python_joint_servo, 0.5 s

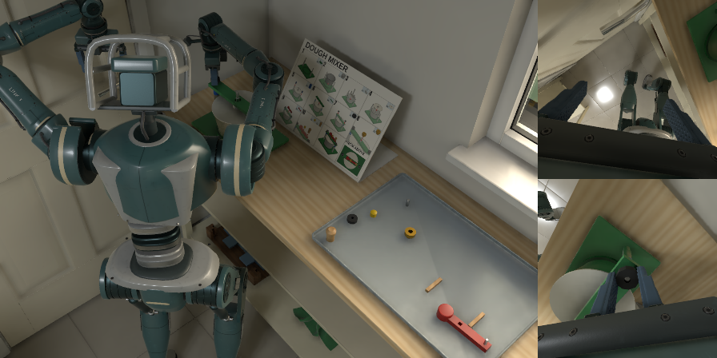R joints 93 8 -85 54 -91 96 -51, 585 -52 989, 1 1 -100, 99 11 1, 29. L joints 151 47 -119 108 132 -97 53, 357 219 1176, 0 0 -100, 0 -100 0, 110. Torso joints 369. Base. Camera -1006 -391 2203, 68 7 -73, 9 -100 -1
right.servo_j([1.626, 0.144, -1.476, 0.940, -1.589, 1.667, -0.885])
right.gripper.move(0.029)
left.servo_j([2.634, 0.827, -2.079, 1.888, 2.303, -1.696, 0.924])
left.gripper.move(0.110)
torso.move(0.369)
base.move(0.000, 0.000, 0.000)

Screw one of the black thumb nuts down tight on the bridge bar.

right.servo_j([1.618, 0.155, -1.472, 0.951, -1.587, 1.666, 0.085])
right.gripper.move(0.000)
left.servo_j([2.635, 0.826, -2.078, 1.888, 2.304, -1.696, 0.925])
